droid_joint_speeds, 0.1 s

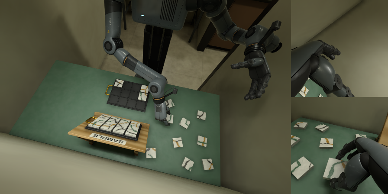R joints 35 7 -65 79 5 -53 92, 541 184 54, -4 49 -87, 100 -2 -5, 30, tips 16 14 123, 26 76 125, 6 44 67, -13 41 59. L joints -23 39 43 129 -105 45 -95, 478 362 448, 73 -68 -2, -66 -71 24, 96, tips 17 13 122, 29 -106 123, 6 -107 125, -18 -107 121. Torso joints 774. Base. Camera 797 70 825, -42 -5 -91, -22 97 5

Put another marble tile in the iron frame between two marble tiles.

[-0.15, 1.11, -0.08, 1.12, 1.23, 0.69, -1.02, 0.85, 0.000, 0.000, 0.000, 0.000, 0.010, 0.010, 0.000, 0.000, -0.014, 0.000, 0.000, 0.000, -0.02, -0.03, -0.02, 0.01, 0.00, -0.03, -0.04, 0.00, 0.000, 0.000, 0.000, 0.000, 0.000, 0.000, 0.000, 0.000, 0.000, 0.000, 0.000, 0.000, 0.015, 0.000, 0.000, 0.00]
